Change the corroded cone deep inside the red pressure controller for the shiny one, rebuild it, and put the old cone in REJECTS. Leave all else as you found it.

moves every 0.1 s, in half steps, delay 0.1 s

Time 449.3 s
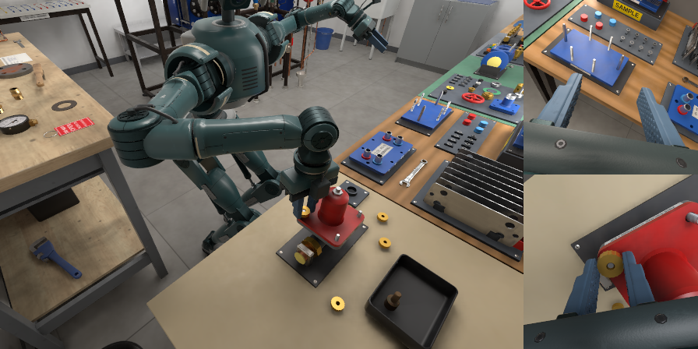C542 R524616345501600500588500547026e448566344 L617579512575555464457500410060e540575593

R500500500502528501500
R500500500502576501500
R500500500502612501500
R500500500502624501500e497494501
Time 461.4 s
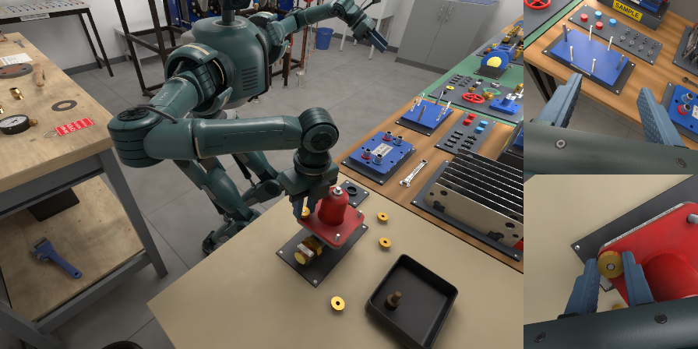C542 R523617345501600500588500547025e448566344 L617579512575555464457500410060e540575593

R500502500502612501500
R500502500502624501500
R500502500502626501500e502494501
R500502500502624501500
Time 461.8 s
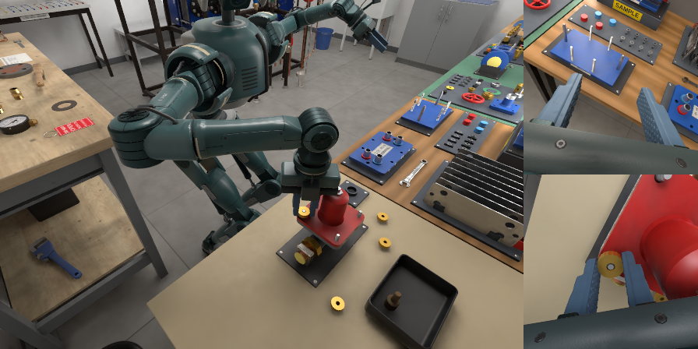C542 R523617345500600500598500481025e448567344 L617579512575555464457500410060e540575593

R500502500502626501500
R500500500502624501500
R500500500503626499500
R500500500503626499500e502496501
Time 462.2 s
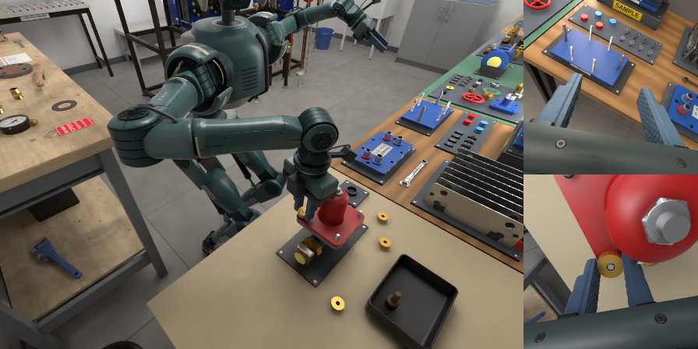C542 R523617345500600499547499412025e448566344 L617579512575555464457500410060e540575593

R501500498504626501500
R501500498504626501500
R501500498503626499500e502496501
R501500498503624499500
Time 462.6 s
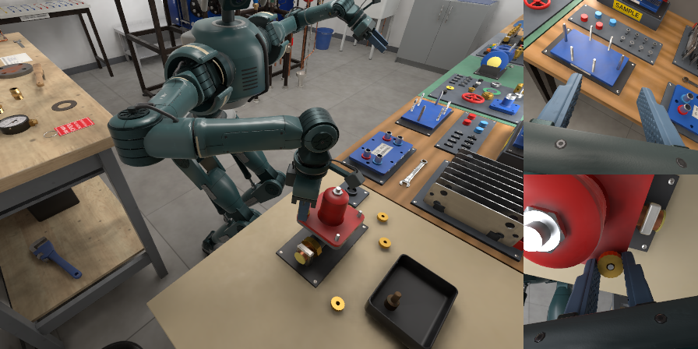C542 R523617345500600500459500409025e448566344 L617579513575555464457500410060e540575593

R501502498503626499500
R501502498503626499500
R501502498503626499500e497494501
R501502498503626499500
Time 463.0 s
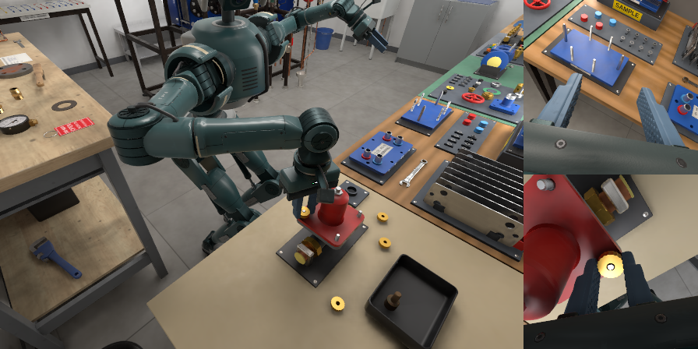C542 R523617345500600500403500475025e448565344 L617579513575555464457500410060e540575593

R501502498502626501500
R501502498502626501500
R501502498502624501500
R501502498502626501500e502494501
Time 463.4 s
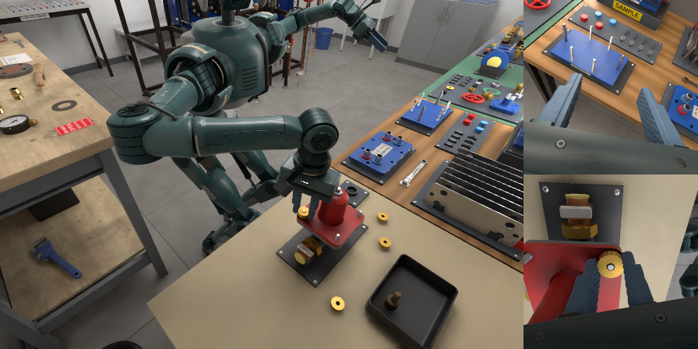C542 R523617345501600500420500560025e448565344 L617579512575555464457500410060e540575593

R501502498502598501500
R500500500502550501500
hold
hold
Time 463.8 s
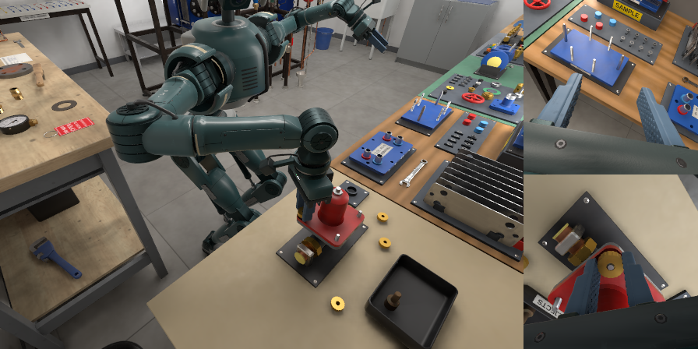C542 R523617345501600500474500597025e448564344 L617579513575555464457500410060e540575593

hold
R501500498500500500510
R501500498500500500508
hold
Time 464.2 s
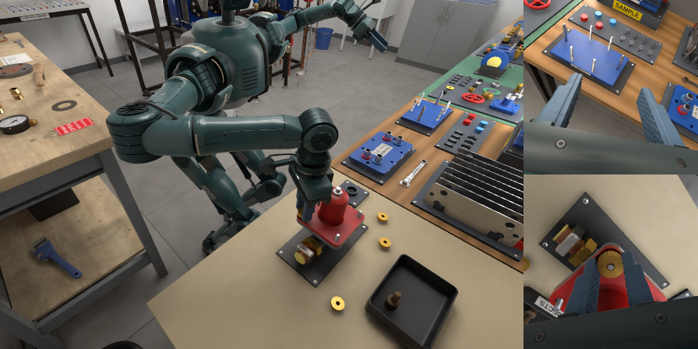C542 R523617345501600499475501597029e448564344 L617579512575555464457500410060e540575593

hold
R499500502500474500500
R499500502500426500500
R500500500500392500500
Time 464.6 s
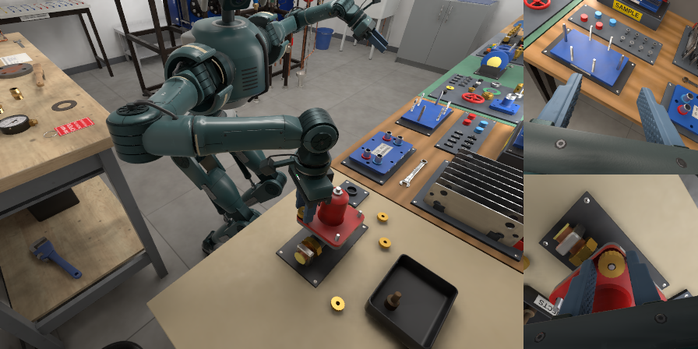C542 R524617345501600500469501595033e448564344 L617579512575555464457500410060e540575593

R500500500498380499500
R500502500498378499500e500500500
R500500500498376499500
R500500500498378499500
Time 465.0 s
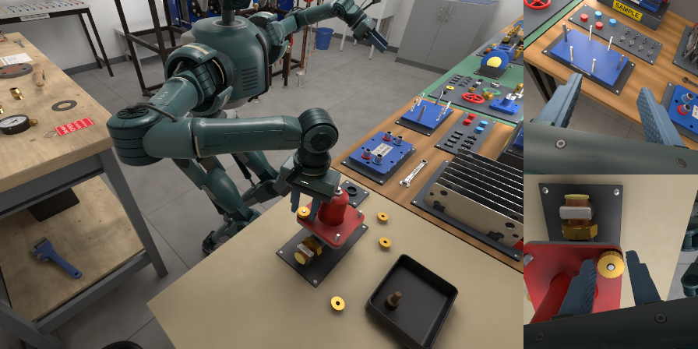C542 R523617345501600500409500542033e448565344 L617579512575555464457500410060e540575593

R500500500498378499500
R500500500498378499500e502496501
R500500500498378499500
R500500500498378499500
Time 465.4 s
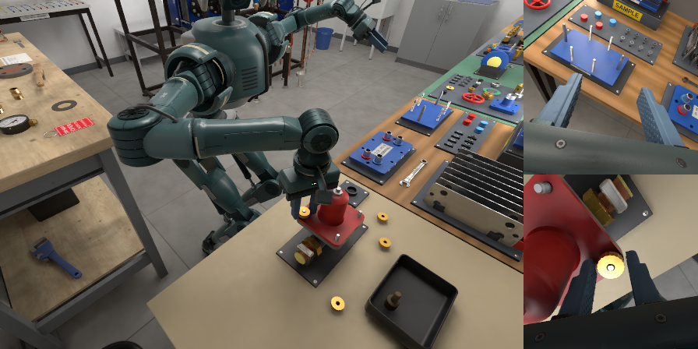C542 R523617345500600500410500457033e448565344 L617579512575555464457500410060e540575593

R500500500498378499500
R501500498498378499500
R500500500498378499500e500500500
R500500500498378499500
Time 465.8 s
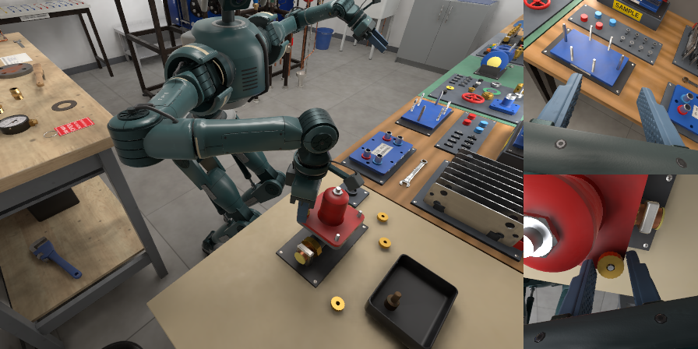C542 R524617345501600500475500403033e448566344 L617579512575555464457500410060e540575593

R500500500498376499500
R500500500498376499500
R500500500498378499500e502496501
R500500500498378499500
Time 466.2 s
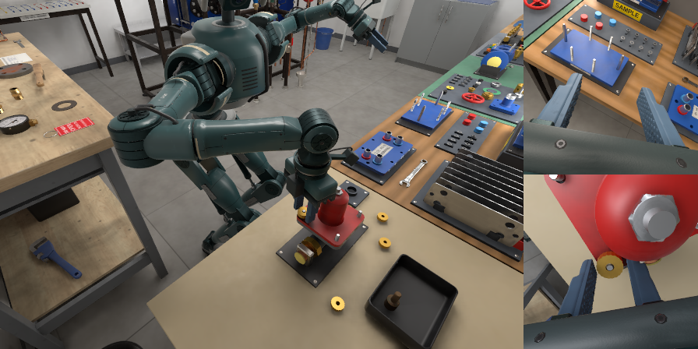C542 R524617345501600500559499419033e448566344 L617579512575555464457500410060e540575593

R500500500498378499500
R500500500497378501500
R500500500497378501500
R500500500500378500500e500498500
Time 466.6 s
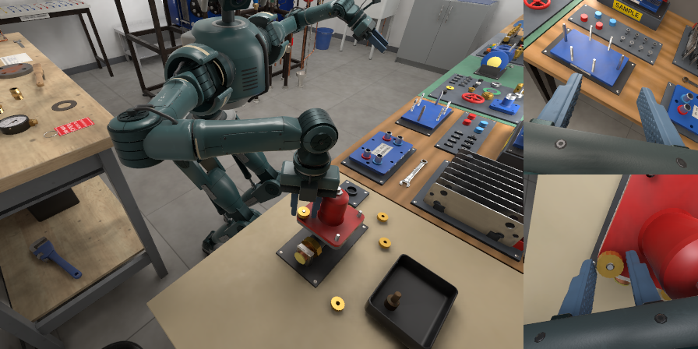C542 R524617345501600500600499493033e448566344 L617579512575555464457500410060e540575593

R500500500500378500500
R500500500498404499467
R500500500498450499500
R500500500500486500500
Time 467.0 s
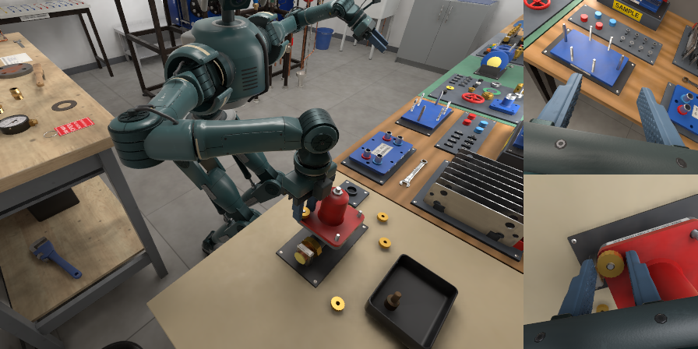C542 R524617345501600500573500568033e448567344 L617579512575555464457500410060e540575593

hold
hold
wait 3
R500500500502548501500
R500500500502598501500
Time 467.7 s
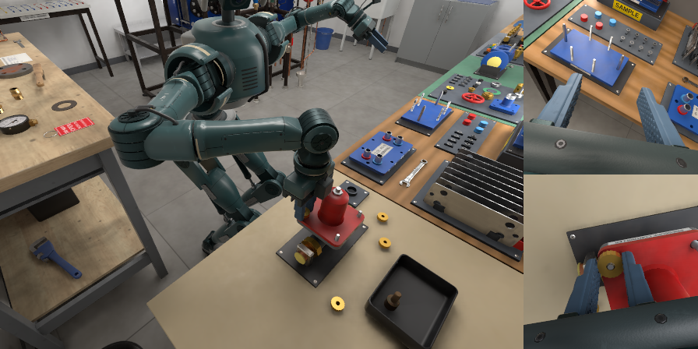C542 R524617345501600500569500572025e448567344 L617579512575555464457500410060e540575593

R500500500502620501500e502494501
R500500500502622501500
R500500500502622501500
R500500500503622499500
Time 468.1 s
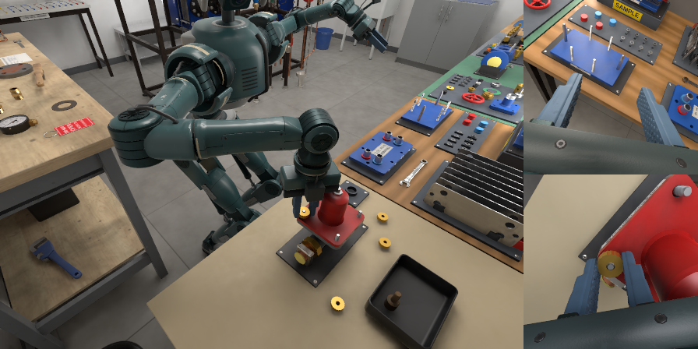C542 R523617345500600500600500504025e448566344 L617579512575555464457500410060e540575593

R502500501503622499500e502496501
R502500501502624501500
R502500501502624501500
R502500501502622501500
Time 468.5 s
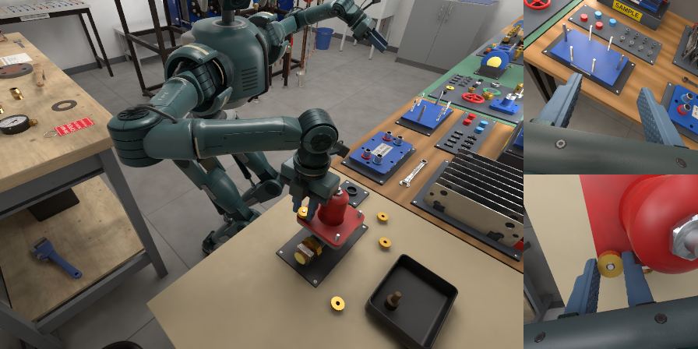C542 R523617345500600500567500426025e448566344 L617579512575555464457500410060e540575593

R502500501502624501500e502494501
R503500499503622499500
R503500499503622499500
R503500499503624499500
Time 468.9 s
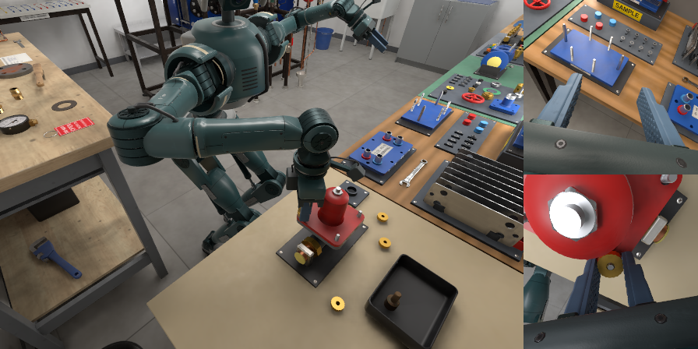C542 R523617345500600500486500401025e448565344 L617579512575555464457500410060e540575593

R503500499503622499500e502494501
R503500499503624499500
R503500499503622499500
R501500498503622499500
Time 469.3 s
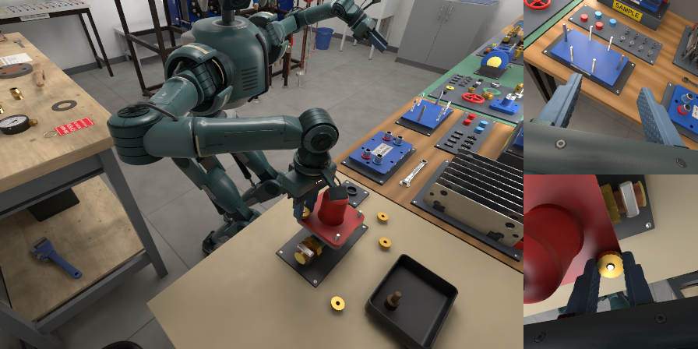C542 R523617345500600500415500448025e448565344 L617579513575555464457500410060e540575593

R501500498503622499500
R501500498503622499500e497494501
R501500498502624501500
R501500498502622501500
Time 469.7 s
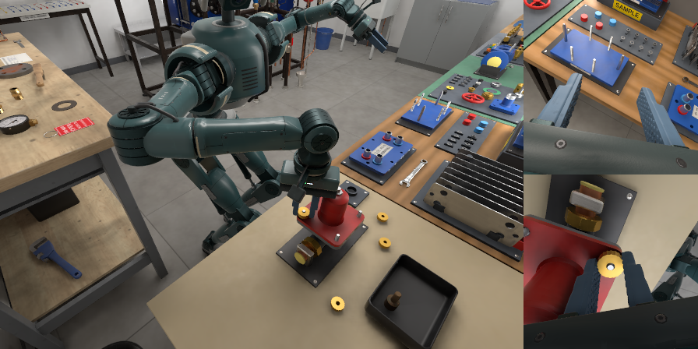C542 R523617345500600500405500532025e448565344 L617579512575555464457500410060e540575593

R501500498502624501500
R501500498500618500500
R501500498500576500500
R500500500500532500500
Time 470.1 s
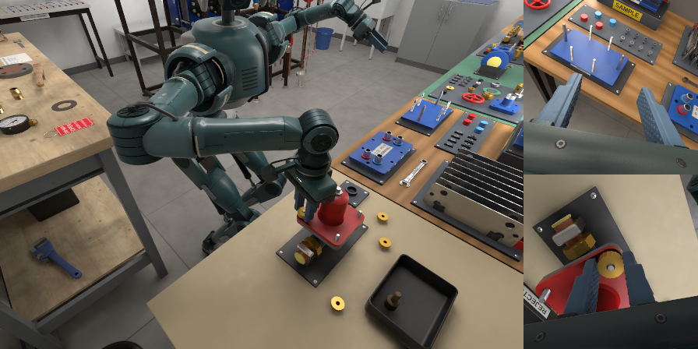C542 R523617345500600500469500595026e448565344 L617579512575555464457500410060e540575593

hold
hold
R501500498500502500510
R501500498500502500508
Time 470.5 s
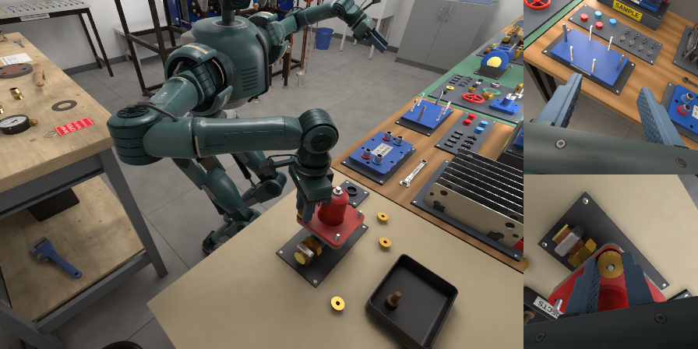C542 R523617345500600500474500597025e448565344 L617579512575555464457500410060e540575593

hold
hold
R499496502500496500500
R499476502500480500500
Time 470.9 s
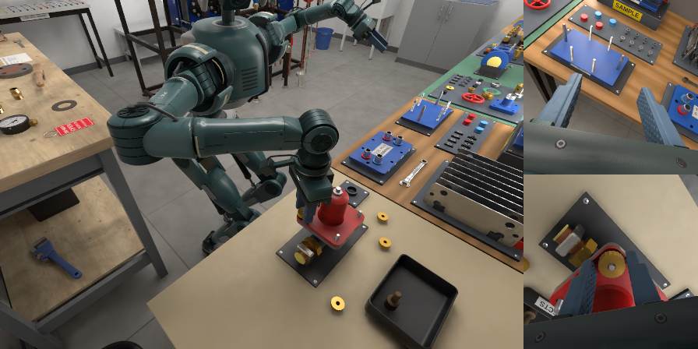C542 R524617345500600500475500597033e448565344 L617579512575555464457500410060e540575593

R502448501500460500500e501480503
R505420498498442499500
R513406499498430499505
R533408498500424500500
